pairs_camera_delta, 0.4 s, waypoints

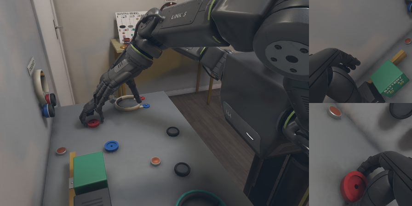R -274 84 971, 0 86 51, -94 17 -28, 62, tips 13 2 105, 20 77 106, 5 77 105, -9 34 56, -18 33 50. L -89 -2 550, 0 86 51, 97 -12 20, 81, tips 13 10 103, 18 -89 104, 3 -90 105, -11 -90 102, -24 -88 86. Base. Camera 587, 0 -86 -51

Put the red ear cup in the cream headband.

R: position x=+0 y=+2 z=+1 rotation rx=+0.1 ry=-0.1 rz=+0.1 grip=-1 thumb thumb_x=+0 thumb_y=+0 thumb_z=+0 index index_x=+0 index_y=+1 index_z=+0 middle middle_x=+0 middle_y=+0 middle_z=+0 ring ring_x=+0 ring_y=+0 ring_z=+1 little little_x=+1 little_y=+0 little_z=+0 | L: position x=+0 y=+0 z=+0 rotation rx=+0.1 ry=+0.0 rz=+0.1 | base forward=+0 left=+0 turn_left=+0.0
